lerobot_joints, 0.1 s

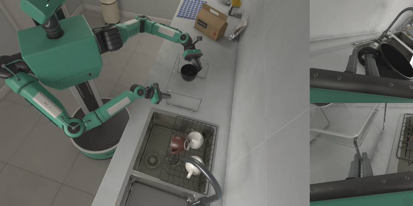R joints 58 -20 -91 81 -159 43 43, 394 450 901, 27 84 -47, 95 -30 0, 5. L joints 120 138 -111 114 123 -36 143, 366 662 1022, 97 -12 -23, -6 -96 28, 16. Torso joints 611. Camera 929 59 1840, -48 26 -84, 47 88 1
{"right_j1.pos": 57.9, "right_j2.pos": -19.9, "right_j3.pos": -90.5, "right_j4.pos": 81.4, "right_j5.pos": -158.6, "right_j6.pos": 42.5, "right_j7.pos": 42.6, "right_grip.pos": 4, "left_j1.pos": 120.1, "left_j2.pos": 137.6, "left_j3.pos": -111.2, "left_j4.pos": 113.7, "left_j5.pos": 122.7, "left_j6.pos": -35.9, "left_j7.pos": 142.8, "left_grip.pos": 15, "t1.pos": 611.3}

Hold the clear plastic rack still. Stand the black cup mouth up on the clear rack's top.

{"right_j1.pos": 58.0, "right_j2.pos": -20.0, "right_j3.pos": -90.6, "right_j4.pos": 81.2, "right_j5.pos": -158.6, "right_j6.pos": 42.6, "right_j7.pos": 42.6, "right_grip.pos": 0, "left_j1.pos": 120.6, "left_j2.pos": 137.9, "left_j3.pos": -111.3, "left_j4.pos": 113.2, "left_j5.pos": 122.3, "left_j6.pos": -36.9, "left_j7.pos": 140.3, "left_grip.pos": 25, "t1.pos": 611.1}
